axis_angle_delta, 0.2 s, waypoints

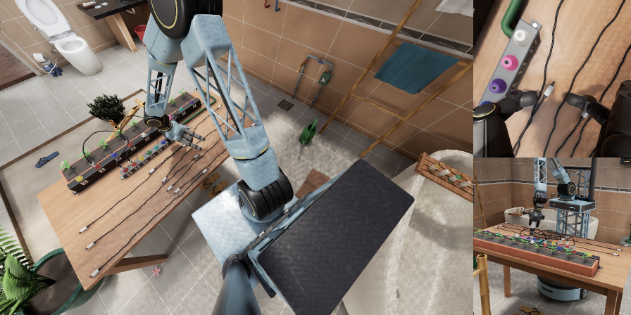R 626 79 53, 7 -23 -97, -80 -59 8, 48, tips 0 -37 158, 30 123 159, 0 35 160, -30 122 159. Base. Camera -7 163 830, 39 -30 -87, -61 -79 0

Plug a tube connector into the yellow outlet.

position: -0.1 0.1 -1.3; rotation: 0.14 -0.10 -0.98 0.1; gripper: 4.2; thumb: 0.0 0.4 0.0; index: 0.0 0.2 -0.2; middle: 0.0 -0.5 0.0; ring: 0.0 0.3 -0.3
base: 0.0 0.0 0.0
